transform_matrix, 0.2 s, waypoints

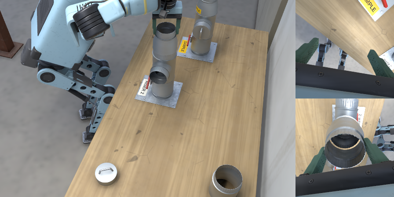R 365 -415 370, 1 -1 -100, -97 23 -1, 79. L 457 -43 236, 0 0 -100, 0 -100 0, 110. Base. Camera 48 -1400 1160, 16 63 -76, 97 -23 1
right matrix: -0.225 -0.974 0.005 0.365 -0.974 0.225 -0.012 -0.415 0.011 -0.008 -1.000 0.370; gripper: 0.079
left matrix: 1.000 0.000 0.000 0.457 0.000 -1.000 0.000 -0.043 0.000 0.000 -1.000 0.236; gripper: 0.110
base: 0.000 0.000 0.000

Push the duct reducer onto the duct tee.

right matrix: -0.225 -0.974 0.005 0.365 -0.974 0.225 -0.016 -0.415 0.014 -0.008 -1.000 0.365; gripper: 0.065
left matrix: 1.000 0.000 0.000 0.457 0.000 -1.000 0.000 -0.042 0.000 0.000 -1.000 0.236
